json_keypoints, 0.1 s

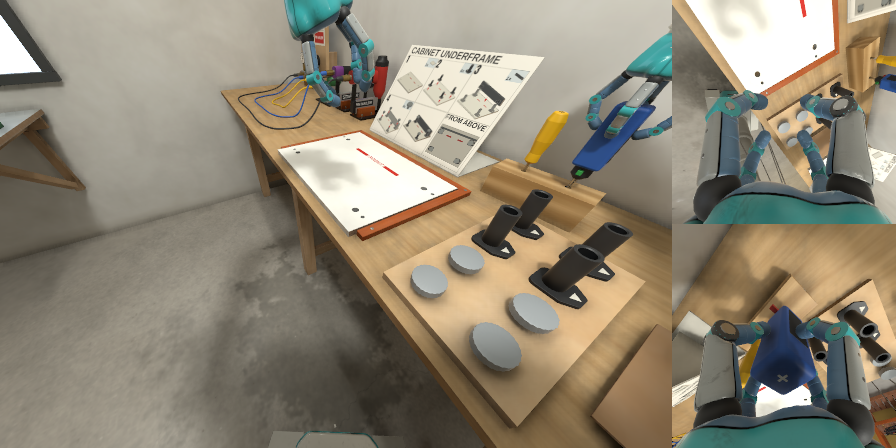R 572 -469 188, 1 0 -100, -58 81 0, 41, tips 0 -28 121, 26 0 120, 0 27 120, -27 0 120. L 550 1 252, 7 -41 -91, 80 -52 30, 51, tips 0 32 123, 32 0 123, 0 -32 123, -32 0 123. Base. Head 2 42. Camera 160 3 324, 74 3 -67, 3 -100 0
{"right": {"points": [571.3, -468.8, 307.5, 590.4, -493.6, 187.7, 554.6, -443.7, 187.4], "thumb": [0.0, -28.3, 121.1], "index": [26.0, 0.0, 120.1], "middle": [0.0, 26.5, 120.4], "ring": [-26.6, 0.0, 120.3]}, "left": {"points": [542.5, 50.5, 360.5, 578.6, -17.6, 262.1, 522.2, 19.4, 241.1], "thumb": [0.0, 32.2, 122.8], "index": [32.0, 0.0, 122.7], "middle": [0.0, -31.8, 122.5], "ring": [-31.6, 0.0, 123.1]}, "base": [0.0, 0.0, 0.000], "head": [0.034, 0.733]}

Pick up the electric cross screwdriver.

{"right": {"points": [571.4, -469.0, 307.3, 596.9, -502.6, 187.5, 548.3, -435.1, 187.1], "thumb": [0.0, -38.2, 123.5], "index": [39.0, 0.0, 123.1], "middle": [0.0, 39.5, 123.4], "ring": [-39.6, 0.0, 123.3]}, "left": {"points": [542.5, 50.6, 360.6, 578.7, -17.5, 262.1, 522.4, 19.4, 241.2], "thumb": [0.0, 32.0, 122.7], "index": [31.8, 0.0, 122.7], "middle": [0.0, -31.9, 122.5], "ring": [-32.3, 0.0, 123.0]}, "base": [0.1, 0.0, 0.000]}
